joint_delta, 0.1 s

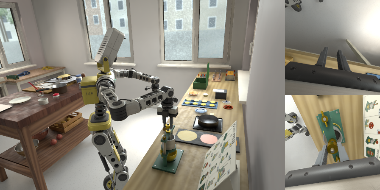R joints 74 78 -68 104 -92 96 -30, 397 -407 240, 1 0 -100, 82 -57 1, 29. L joints 71 48 -83 99 77 -84 20, 450 220 127, 0 0 -100, 52 86 0, 28. Torso joints 459. Base. Camera 148 -1381 807, 11 93 -35, 99 -14 -6

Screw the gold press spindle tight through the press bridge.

R491496511496500506774471 B500500500
